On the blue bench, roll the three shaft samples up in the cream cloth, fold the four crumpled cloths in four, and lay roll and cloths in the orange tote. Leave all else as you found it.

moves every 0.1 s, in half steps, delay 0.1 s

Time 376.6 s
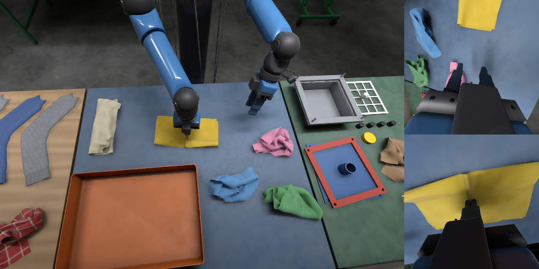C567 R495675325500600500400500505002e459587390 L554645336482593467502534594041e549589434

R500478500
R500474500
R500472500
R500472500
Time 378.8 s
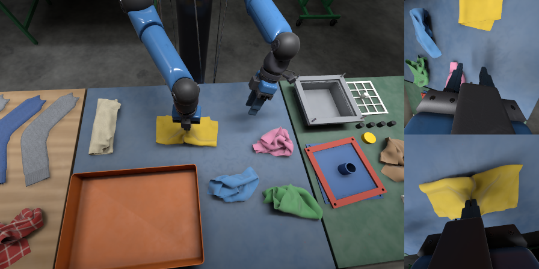C567 R495665325500600500400500505002e457588393 L554645336482593467502534594041e549589434

R500522500
R500522500
R500522500
R500520500
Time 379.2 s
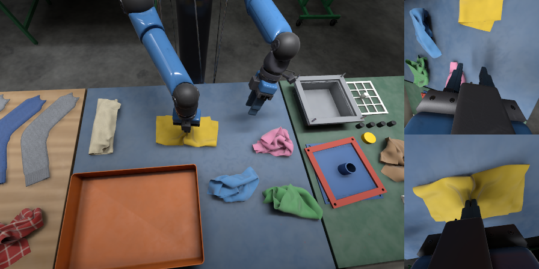C567 R495670325500600500400500505002e458587392 L554645336482593467502534594041e549589434

R500518500
R500514500
R500510500
R500506500
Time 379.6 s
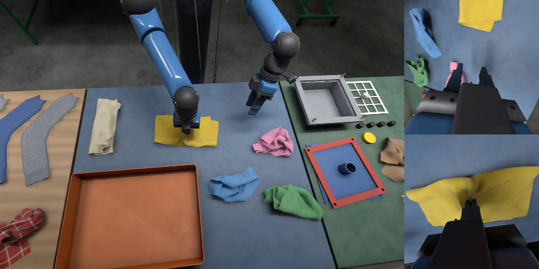C567 R495674325500600500400500505002e459587390 L554645336482593467502534594041e549589434

hold
R500500500
hold
hold
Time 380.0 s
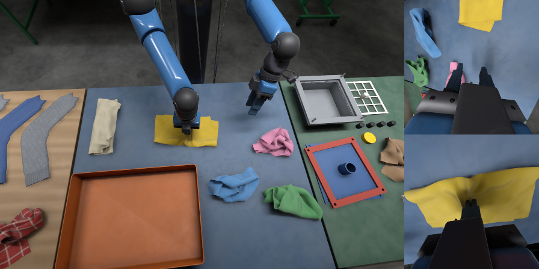C567 R495675325500600500400500505002e459587390 L554645336482593467502534594041e549589434

R500496500
R500492500500500500510
R500492500
R500494500500500500515
R498490501
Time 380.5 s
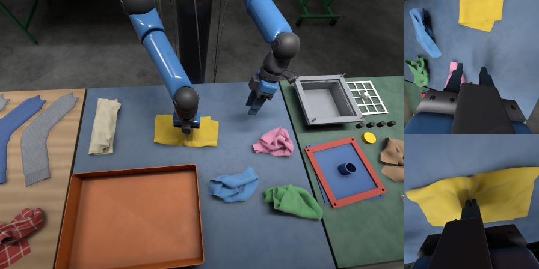C567 R495674325500600500400500505003e459587390 L554645336482593467502534594041e549589434

R498482501
R500472500
R500466500 L498500501500500500497
R497476503500496500500 L496502501500498500497
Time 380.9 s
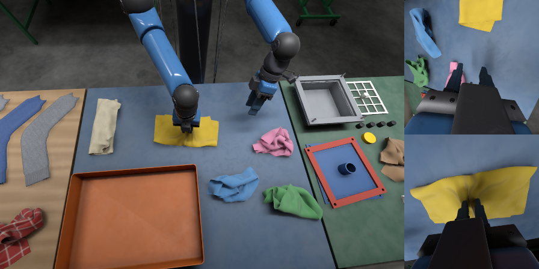C567 R495670325500600500400500505017e458587392 L554645336482593467502534594041e549589434

R493488505500492500497 L492504501502498499500
R487492505500486500500 L487508501504500499500
R481490507500480500500 L481512501506500498494
R478490509500472500500 L475516501506500498500
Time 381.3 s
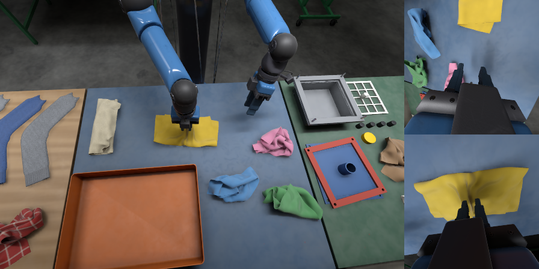C567 R494666326500600500400500499017e456588394 L553646336483593468502533594038e550589434

R474488510500466500495 L469520504507500495495
R475490514501464502500 L467520504507498495500
R479494513500464500500 L467520503507498497496
R482500514500464500500 L467520503509500496500
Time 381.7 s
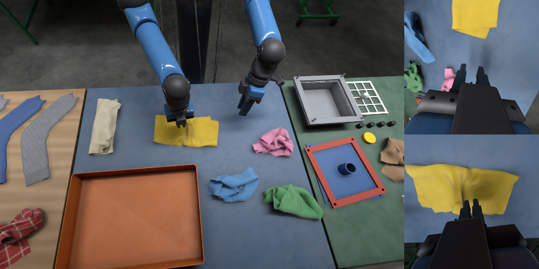C567 R488664329500600500404500471009e453590399 L545651337486595473502527596023e553589432

R484502513500466500500 L469520504509500496496
R486502512500466500500 L469520504507498497500
R486504514501464502503 L467518503507498497497
R486504512501464502503 L465518505509500496500
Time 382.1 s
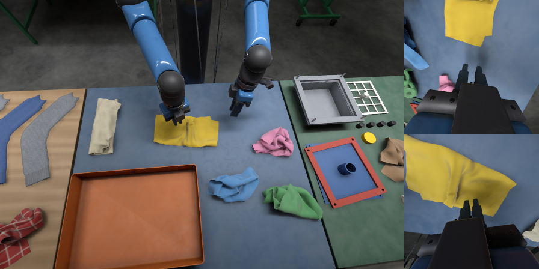C567 R485664331500600500413500450009e451590402 L539655337489597479502522598019e555590429

R484504513500464500503 L465518505509500496496
R484504515500464500495 L465516505509500496500
R486504514500466500500 L465514505509500496500
R486502512500466500500 L465516505509500496500
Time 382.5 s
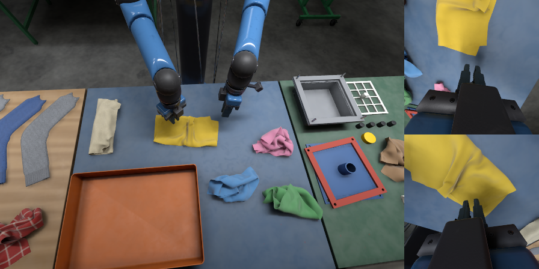C567 R481665334500600500433500426012e449591406 L531659338493599486502514599012e556590422

R486504512500464500500 L465516505509500494496
R488504513500464500500 L465516503509500494500
R486504514500466500495 L465516505509498496500
R486504512500466500500 L467516504509498496500
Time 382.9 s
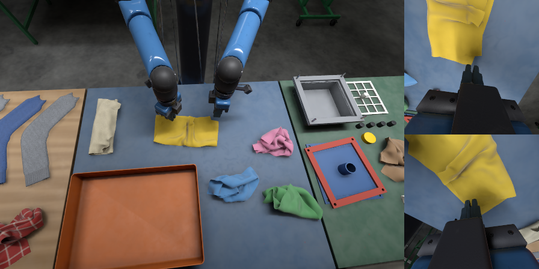C567 R479666337500600500452500412004e448591409 L524663339497600492502508600006e555591418

R486504512500464500500 L467516504509500496494
R486506514500464500500 L469520504507500497500
R488510513498466501500 L474524504506500498500
R491516510498472501500 L484526504504500499500
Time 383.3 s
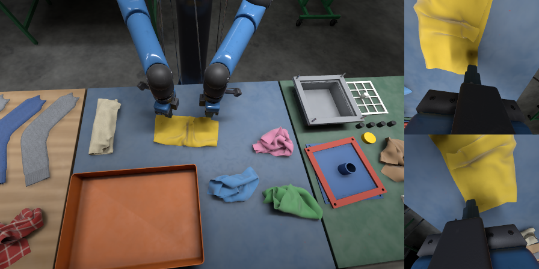C567 R475667340500600500478500402000e446591412 L517667340500600498502502600000e552591411

R494520507500476500500 L492524501
R496522506500482500500 L496518501
R499520503500490500500 L498510501
R501512502500496500500 L500504500
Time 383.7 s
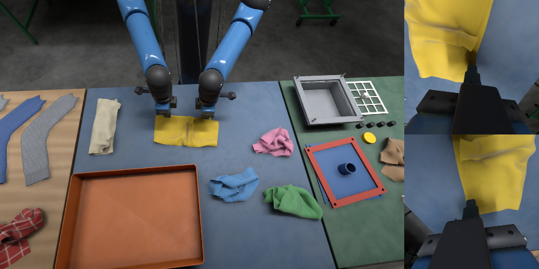C567 R474671341500600500496500400000e446591413 L514672341500600500501500600000e551591408

hold
hold
R500498500500500500500
R500500500
L500502500
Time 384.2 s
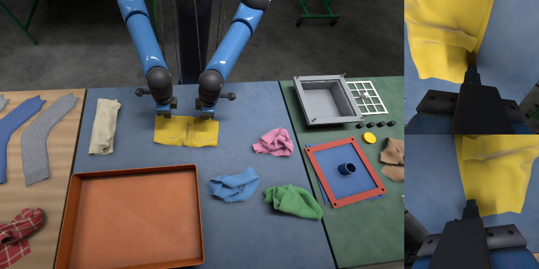C567 R474673342500600500498500400000e446591413 L514673341500600500502500600000e551591408

R500502500
R499504498 L499502498
R499504498 L501504497
R500506500 L501508497
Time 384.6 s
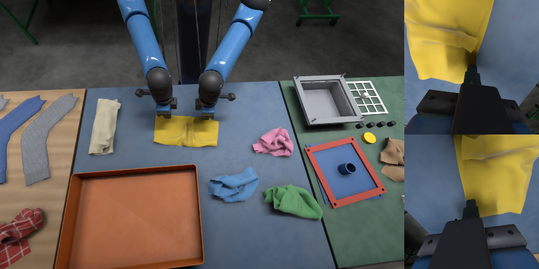C567 R474674341500600500498500400000e446591413 L514674340500600500502500600000e550591408

R500508500 L501508497
R500508500 L501508497
R500506500 L502506499
R502504499 L502504499
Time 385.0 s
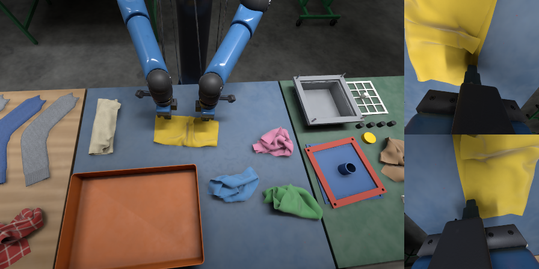C567 R474675341500600500498500400000e446591412 L514675340500600500502500600000e550591407

L502504499
R500504500
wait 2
R497504499 L502504499
L504504500
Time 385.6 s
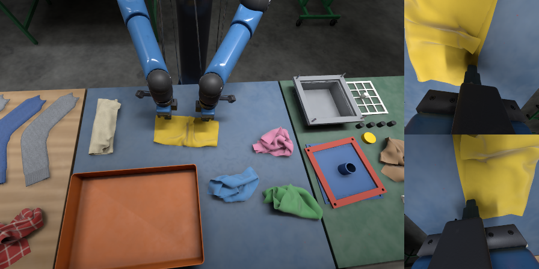C567 R474675341500600500498500400000e446591412 L515675340500600500502500600000e550591407

R494502500 L508504499
R491502499 L510504498
R489504500 L513504499
R487504501 L514504499
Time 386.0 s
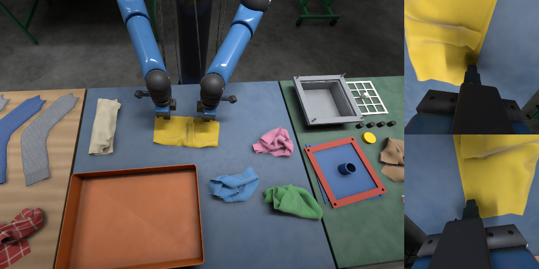C567 R473675341500600500498500400000e446591412 L516675339500600500502500600000e550591407

R486502501 L516504498
R485502500 L516504498
R487504499 L513504499
R489504500 L511504500
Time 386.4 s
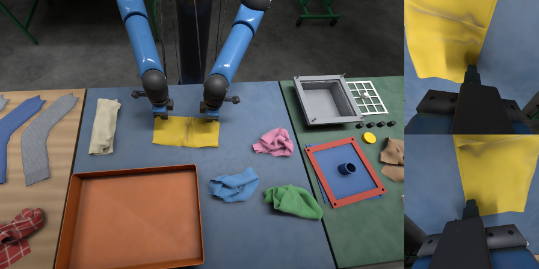C567 R470675341500600500498500400000e446591413 L519675339500600500502500600000e551591407

R492502501 L509504501
L507504501
R496504501
L504504500
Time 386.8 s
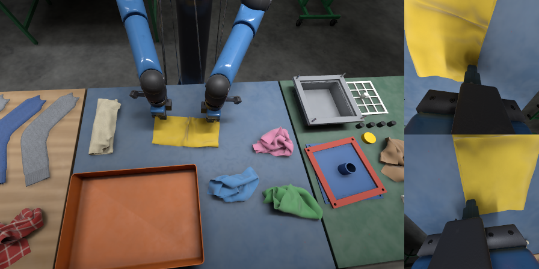C567 R469675341500600500498500400000e446591413 L520675339500600500502500600000e551591408

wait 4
R496504501
R494504502 L504504500
R492502501 L509504501
R490504502 L511504500
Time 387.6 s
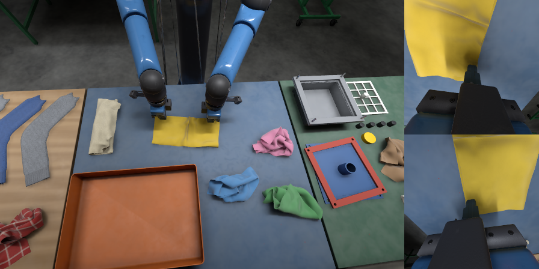C567 R469675341500600499498499400000e446591413 L520675339500600500502500600000e551591408

R488504503 L511504500
R486502501 L513504499
R486504501 L515504500
R486504501 L515504500
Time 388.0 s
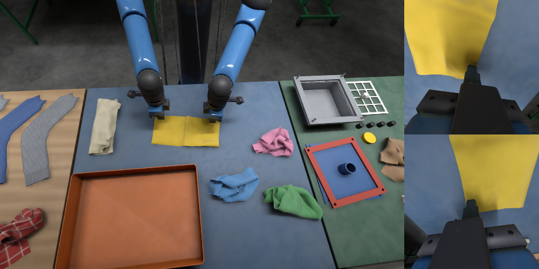C567 R466675341500600500498500400000e445591414 L523675338500600500502500600000e551591409

R487502501 L513504499
R489504500 L509504501
R492504501 L509504501
R492502501
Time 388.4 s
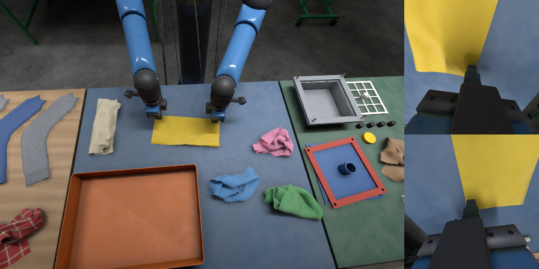C567 R464675341501600500498500400000e445591415 L524675338500600500502500600000e552591409

hold
hold
hold
R498494501 L504498500
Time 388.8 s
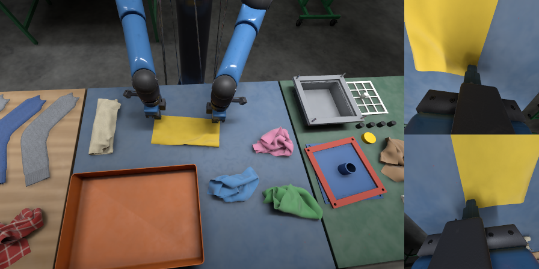C567 R463675341500600500498500400000e445591415 L525675338500600500502500600000e552591409

R500482500501500502510 L504490500
R506472498500506500507 L503480501
R511470496500514500510 L503470501500500500510
R517478493500524500500 L514464499496500500507
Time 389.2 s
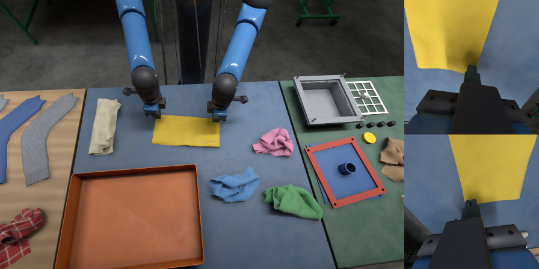C567 R464670341500600500493500400010e445591416 L526671338500600500502500600000e552591411

R522486489500532500507 L527464498494500500511
R523492488500534500500 L538470498492500501500
R525494486500534500511 L546476497489500500512
R525496486500534500500 L548478496488500498500
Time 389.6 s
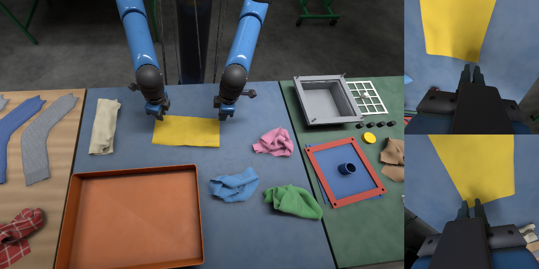C567 R469668338500600499472499404023e446591414 L532665338499600494502506600017e554591415

R525496488500534500507 L548476496488500498506
R523494488500534500500 L546476497489500500500
R523494488502534499507 L546478497489500500506
R523494487499534498500 L545478495489500500500
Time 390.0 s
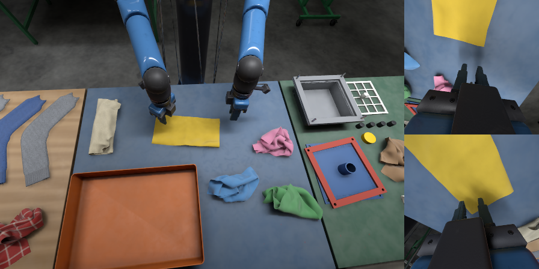C567 R474667336499600500448499415036e447591410 L542660337499599486502514599029e555590422

R523496487499534498506 L548478496489500500505
R523498488500534500500 L550480495491500499500
R525496488500534500506 L549484493493500499504
R523498488500534500500 L548486491495500498500
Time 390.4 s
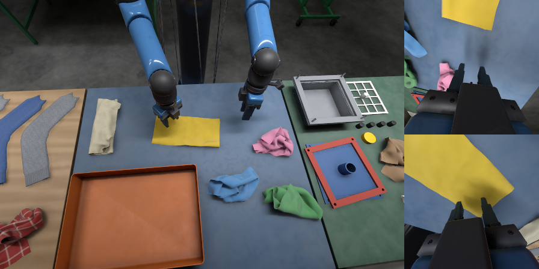C567 R480666332500600499425499434049e449590405 L554655335499598478502522598038e553590428

R522502489500534500505 L550488491496500500505
R522504489500534500500 L552488490496500500500
R522504491500534500504 L550488491496500500504
R523504488499534498500 L550488491
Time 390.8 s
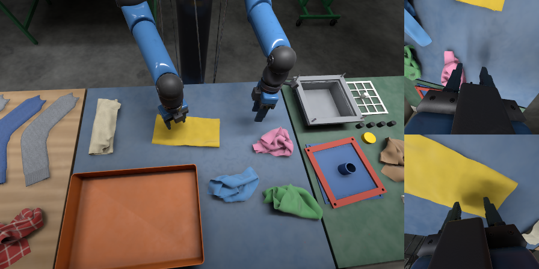C567 R484667330499600500412499453058e451590402 L564652334499597475502525597047e551590427

R522506489499534498505 L550488491496500500505
R523506488500534500500 L551488493
R524504490500534500505 L551486493495498498504
R522506491500534500500 L550486491
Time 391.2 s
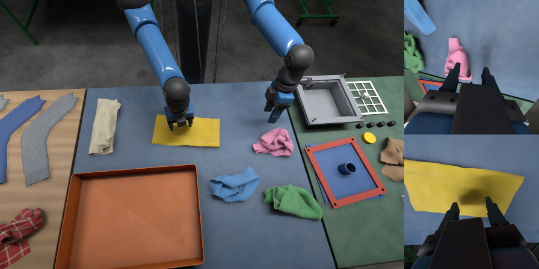C567 R489668328500600500403499477068e454589397 L575650332499596473502527596056e550590424

R520506490500534500503 L548488491497500499503
R518508491500528500500 L542490492497500499500
R514510492499522498500 L532492494496500500500
R509516496499514498500 L523494497
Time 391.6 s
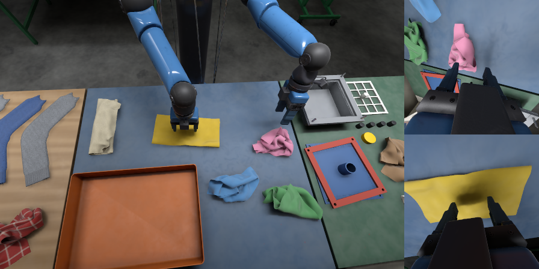C567 R493670326499600500400499500071e457588393 L585647330500595470502530595059e550591419

R504518499 L516494498
R500512500
R500506500500500500500
R500506500
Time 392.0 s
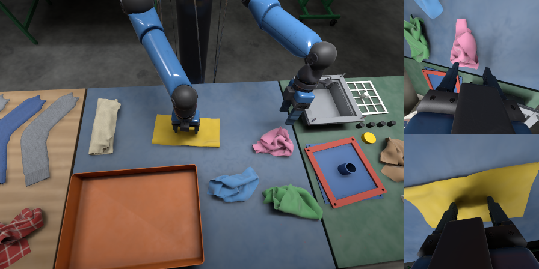C567 R494673325500600499400500505071e458587392 L588646329500595469502531595059e551591418

R500508500
R498510501
R500508500
R500506500
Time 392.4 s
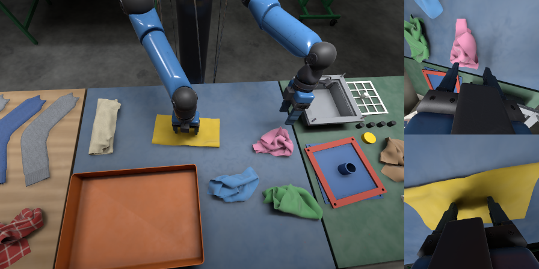C567 R494675325500600500400500505071e458587391 L588646329500595469502531595059e551591418

R501504502
hold
hold
R498502501500500500491
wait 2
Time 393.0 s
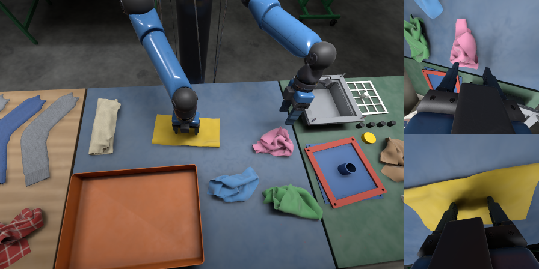C567 R494675325500600499400500505071e458587391 L588646329500595469502531595059e551591418

R501502502500500500490
hold
R498502501502500499503
R498502501502500499495
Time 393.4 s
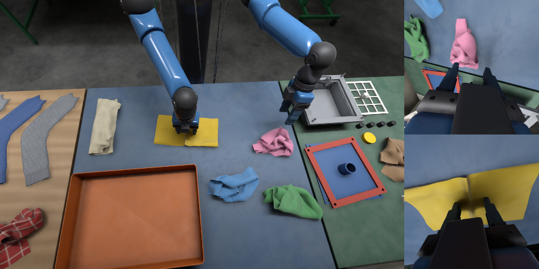C567 R494675325500600499400500505056e458587391 L588646329500595469502531595059e551591418

hold
R501502502500500500490
R501502502500500500490
R498502501500500500494 L500500500
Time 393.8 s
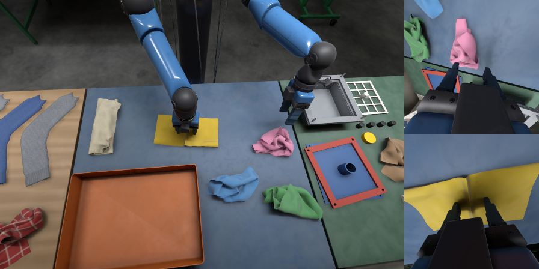C567 R494675325500600500400500505050e458587390 L588646329500595469502531595059e551591418

R498502501500500500504
R498502501500500500494
R500502500500500500490
R500502500500500500490
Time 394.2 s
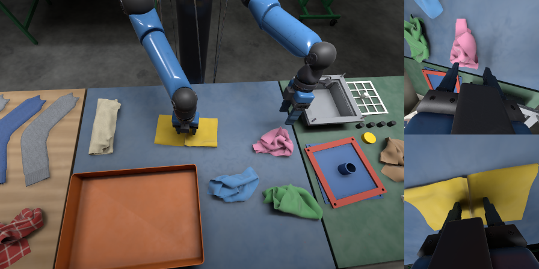C567 R494675325500600500400500505049e458587390 L588647329500595469502531595059e551591418

R501502502500500500496
R499502503500500500495
hold
hold
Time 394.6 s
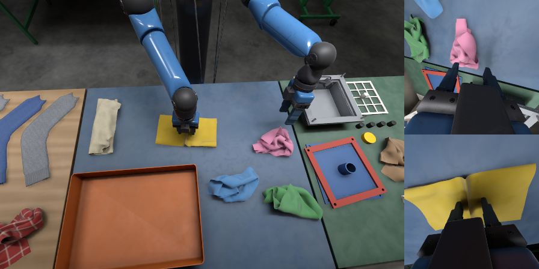C567 R494675325500600499400500505045e458587391 L588647329500595469502531595059e551591418

hold
hold
hold
R500502500500500500493
hold
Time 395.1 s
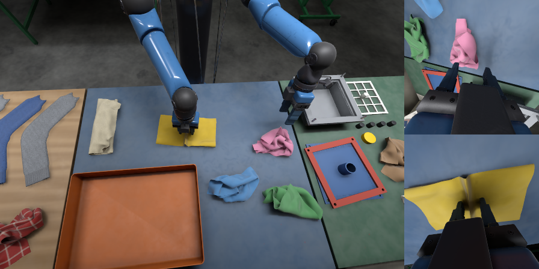C567 R494675325500600499400500505032e458587391 L588647329500595469502531595059e551591418

hold
hold
R498502501500500500494
hold
hold
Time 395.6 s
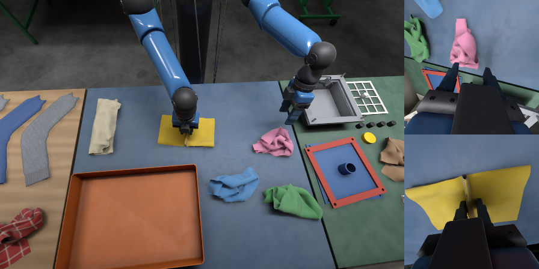C567 R494675325500600499400500505025e458587391 L588647329500595469502531595059e551591418

hold
R501502502500500500493
hold
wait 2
R498502501500500500493
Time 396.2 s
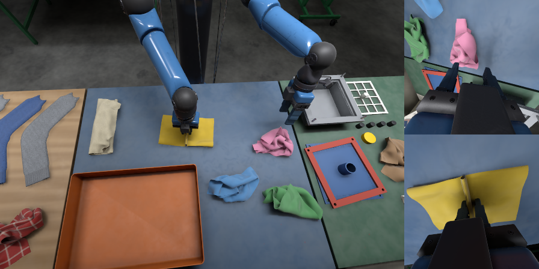C567 R494675325500600499400500505018e458587391 L588647329500595469502531595059e551591418

hold
hold
R501504502502500499494
R501502502502500499494
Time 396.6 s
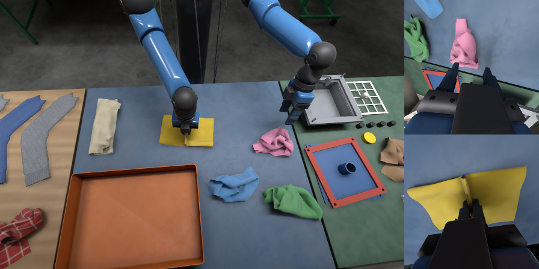C567 R494675325500600499400500505012e458587391 L588647329500595469502531595059e551591418

R498502501
hold
hold
R498502501501500502490
hold
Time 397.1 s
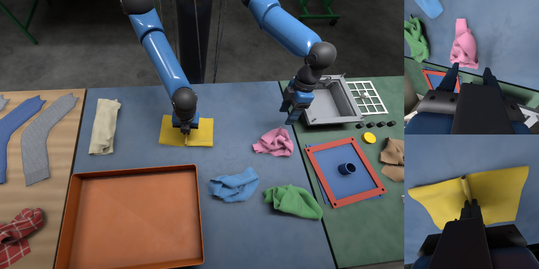C567 R494675325500600500400500505005e458587390 L588647329500595469502531595059e551591418

hold
hold
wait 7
R498498501
R498494501
